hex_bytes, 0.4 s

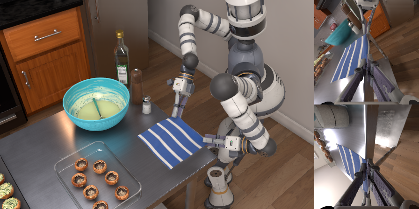R 79 944 989, -27 71 -65, 59 65 48, 2. L 196 945 843, -77 40 49, 63 60 50, 1. Camera 961, 0 67 74, 100 0 0

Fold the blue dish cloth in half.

7E37A979275F7F783BFFF86F7B97C57BD808781FFF
